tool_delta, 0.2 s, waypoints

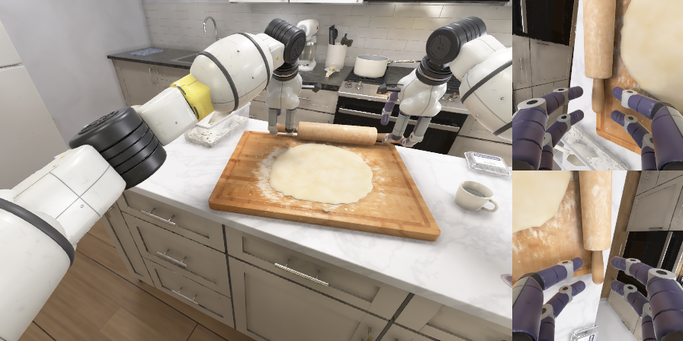R 498 386 788, 9 90 43, 18 -44 88, 59, tips 29 -43 234, 29 41 234, -29 42 234, -29 -42 234. L 106 387 864, 10 87 48, -17 49 -86, 62, tips 29 43 235, 29 -44 235, -29 -44 235, -29 44 235. Camera 492, 0 58 81, 100 0 0

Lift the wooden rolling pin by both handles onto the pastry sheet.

R500500523499501499488t500508498i500488497m500488497r500512497 L500501522500500500489t500495500i500504500m500504500r500496500
